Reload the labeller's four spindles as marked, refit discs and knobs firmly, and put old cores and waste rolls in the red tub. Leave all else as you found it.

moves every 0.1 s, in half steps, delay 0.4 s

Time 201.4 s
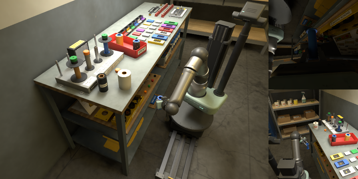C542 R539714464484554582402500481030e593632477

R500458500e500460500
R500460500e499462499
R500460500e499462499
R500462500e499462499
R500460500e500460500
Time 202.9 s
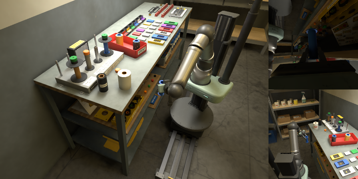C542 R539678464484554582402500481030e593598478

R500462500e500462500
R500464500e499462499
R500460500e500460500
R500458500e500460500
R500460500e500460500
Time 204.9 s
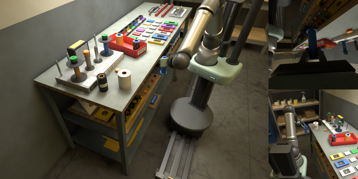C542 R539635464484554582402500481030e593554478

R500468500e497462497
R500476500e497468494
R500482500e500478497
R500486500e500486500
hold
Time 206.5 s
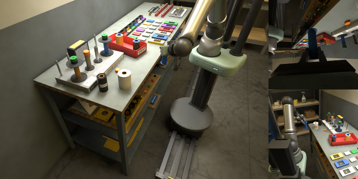C542 R537620464486554583401499484030e591539477

B527513449
B531515443
B534518437
B536522432
B537526427
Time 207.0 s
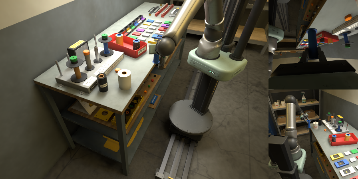C542 R524620468498554584400499498030e578539472

B538530424
B538533422
B537537420
B535540419
B533541419
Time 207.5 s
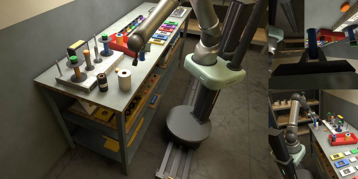C542 R504621476520554581403500525030e558539465

B530543419
B526543421
B522543424
B518542427
B515540431
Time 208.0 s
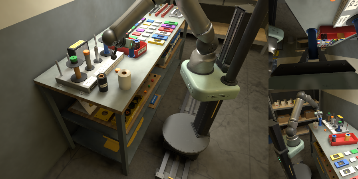C542 R490621486545554571415500553030e538539459

B512537436
B509534441
B506530447
B504526454
B502521461
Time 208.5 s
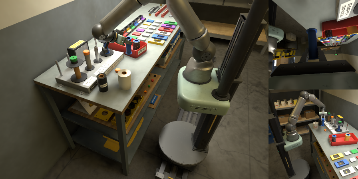C542 R488621494562554556433500574030e527539455

B501517468
B501513476
B501508485
B500504493
hold
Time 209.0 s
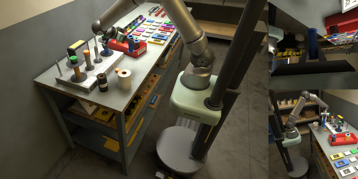C542 R492620499571554545447500585030e524539454

hold
hold
hold
R500516500
R500536500
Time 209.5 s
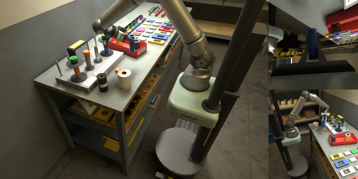C542 R493621500572554543449500586030e524539454

R500562500
R500586500
R500598500
R500594500
R501578499
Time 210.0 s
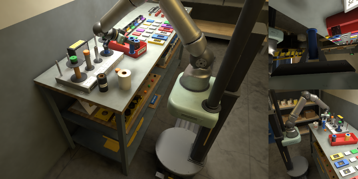C542 R493628500572554543449499586030e520542455

R500556500
R500536500
R500522500
R500510500
hold
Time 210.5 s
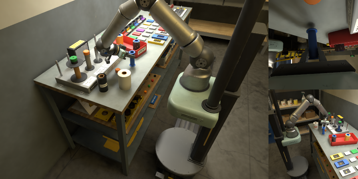C542 R493651500572554543449500586030e510553458

hold
R500500500
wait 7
R500500500500500500537
hold
hold
hold
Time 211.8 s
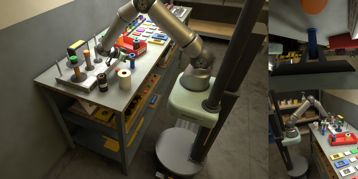C542 R493654500572554543449500586030e509554458

R500500500499502501500
R501502499492508512500
R500504497488516522500
R503502497487518526500
R500502497488518527500
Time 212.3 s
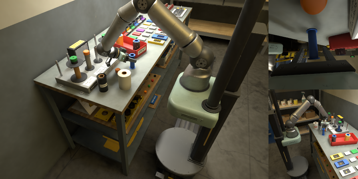C542 R493654500572555542450500586067e509554458

R500502497488520527500
R500502497489520526500
R500500497491518527500
R500500497492518529500
R499500499492518529500
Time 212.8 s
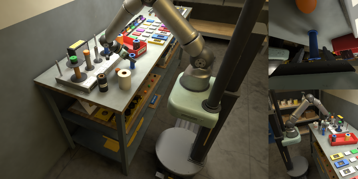C542 R493654499562574524465500594067e517547463

R497500500492518529500
R499500499495520528500
R499500499495520528500
R497498500497518530500
R496498502498518528500
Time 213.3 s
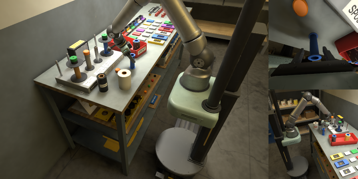C542 R493654499543590508481500598067e528540466

R497498500498518528500
R496498502499518530500
R497496503501518528500
R497496503501518525500
R499498501502510516500
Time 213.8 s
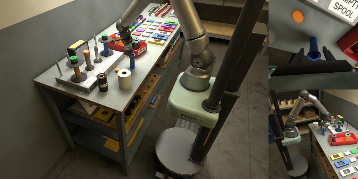C542 R492654499518598500500500600067e538534467

hold
R499500499500500500500
R500500500
hold
hold
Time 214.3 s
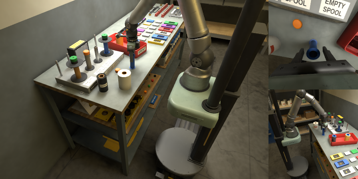C542 R492654499500600501511500599067e545530465

R500500500500500500471
hold
hold
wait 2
R500500500500500500496
hold
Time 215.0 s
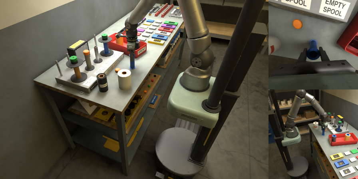C542 R492654499500600500511500599041e545530465

hold
R500486500
R497468500
R492440500
R482420502
R468410502
R452412504
R438422505
R429430505
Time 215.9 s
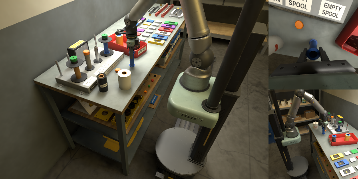C542 R490644499500600500511500599041e550527461

R420440507
R414448507
R410458508
R405464507
R403470507
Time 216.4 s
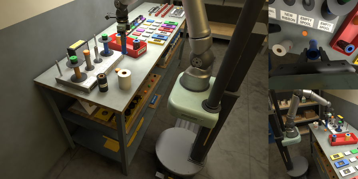C542 R472620500500600500511500599041e546528461

R403474507
R410480508
R421486508
R444492504
R465496502
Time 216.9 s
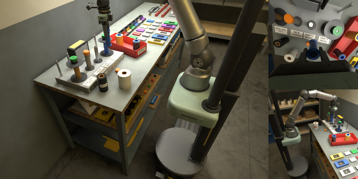C542 R449611502501600500511500599041e528540467

R484498502
hold
R500498500
hold
R500502500
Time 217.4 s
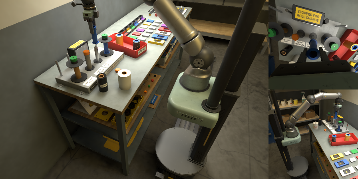C542 R433608504500600500511500599041e516551470

R500516500
R500528500
R500538500
R500544500
R500552500
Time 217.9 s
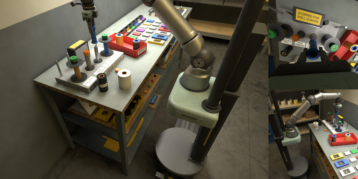C542 R433608504500600500511500599041e516551470

R500558500
R500568500
R500576500
R500572500
R501562499
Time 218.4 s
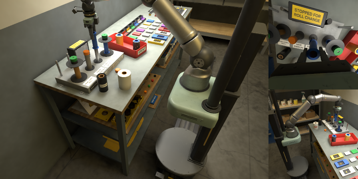C542 R432621504500600500511500599041e516552471

R501542499499500501500
R500524500
R500512500
hold
hold
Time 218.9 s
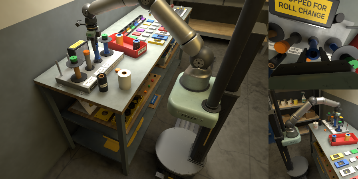C542 R433639504500600500511500599041e513555472

R500502500499498499518
hold
R500500500500500500500
R500498500
R500492500
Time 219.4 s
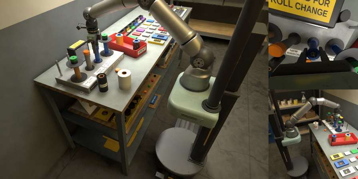C542 R433641504500600500511500599041e513556472

R500480500
R501458499
R504436498
R517432494500500500497
R538444483
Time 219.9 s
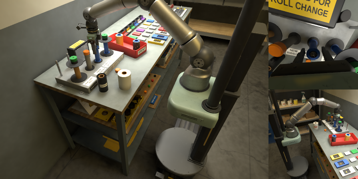C542 R433639504500600500511500599059e514555472

R559468473
R577494465
R582520462
R578542464
R568560468
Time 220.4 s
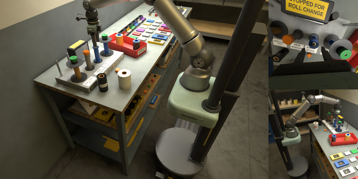C542 R438625501500600500511500599056e522545468

R560572474
R549582477
R536590482
R525588488
R515582492
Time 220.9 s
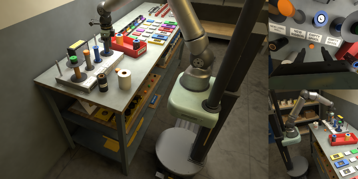C542 R459635491499600500511500599056e534535463

R508564497
R504542498
R501522499
R500508500
hold
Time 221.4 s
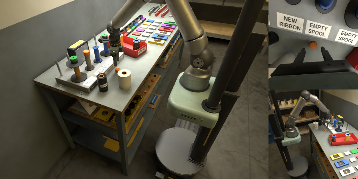C542 R467660488500600500511501599056e529539466

hold
hold
hold
hold
hold
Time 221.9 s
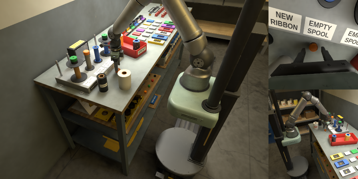C542 R467663488500600500511500599056e527540466

R500508500
R500518500
R500528500
R500530500
R500524500
R500516500
R500508500
hold
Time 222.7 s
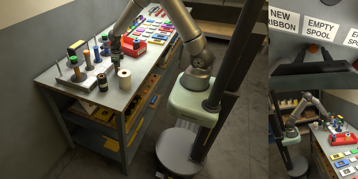C542 R467668488500600499511501599056e525543467

hold
R500500500500500500469
hold
hold
hold
hold
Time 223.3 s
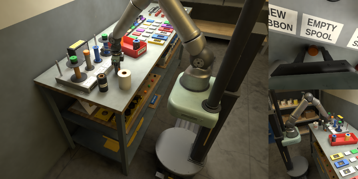C542 R467670488500600500511501599047e523544468

hold
R499486499
R499468499
R499440501
R497420503
R490408505
R480406509
